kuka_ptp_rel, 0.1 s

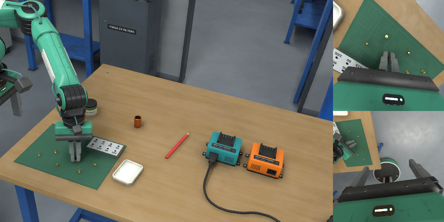R joints 105 28 -93 77 -78 97 -131, 682 -160 1159, 0 0 -100, 0 -100 0, 110. L joints 88 15 -109 62 -77 60 -23, 741 60 882, 8 -19 -98, -92 -39 1, 7. Torso joints 667. Camera 1171 -707 1703, -15 80 -58, 96 25 9

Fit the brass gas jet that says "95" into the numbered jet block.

L: GRIP(3.6)
